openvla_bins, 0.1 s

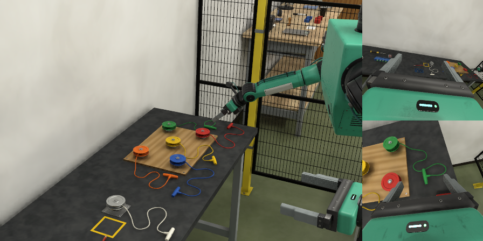R 189 -27 2262, -65 51 56, 42 -37 83, 110. L 235 146 915, -84 -18 51, 54 -41 74, 110. Base. Camera 1020, 2 -91 -42

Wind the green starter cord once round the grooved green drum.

125 131 132 128 128 128 162 128 128 128 128 128 128 255 128 128 128
